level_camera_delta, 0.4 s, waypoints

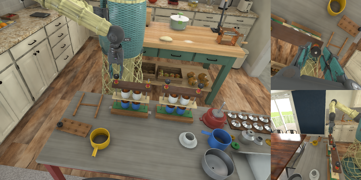R -73 538 746, 0 100 0, -100 0 1, 40. Camera 1674, 5 66 75, 100 -7 0

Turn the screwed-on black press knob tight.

R500500499500430500500
